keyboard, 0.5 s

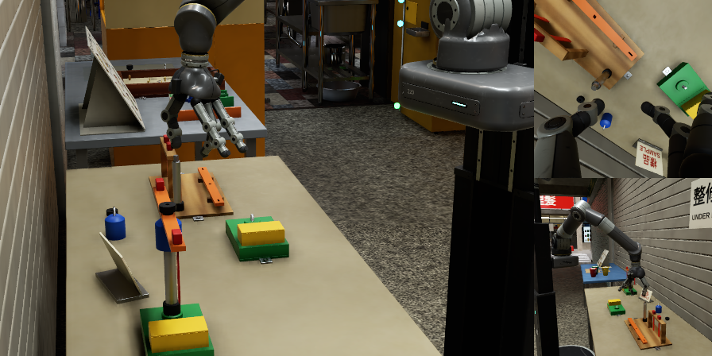R -174 529 1894, -8 100 -2, 79 5 -61, 62, tips 0 -44 176, 30 124 157, 0 42 178, -30 125 157. Base. Camera 714, 0 31 95, 100 1 0

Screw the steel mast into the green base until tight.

> a36 f15 w45 i1 q9 l4 x1
